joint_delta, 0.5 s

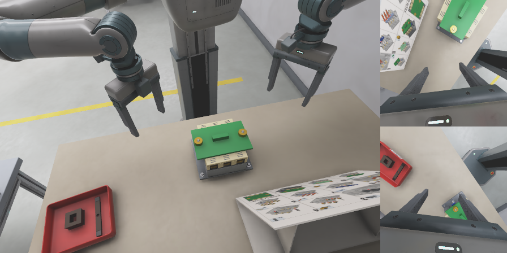R joints 89 69 -91 136 -92 89 34, 419 -335 225, 0 0 -100, -53 85 0, 100. L joints 97 30 -100 120 -88 81 -153, 495 88 225, 0 0 -100, -89 -46 0, 100. Torso joints 829. Base. Camera 851 -314 676, -61 15 -78, 34 94 -9

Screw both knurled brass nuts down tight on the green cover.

R503511503501506503490500 L505505498502506503495500 B500500500
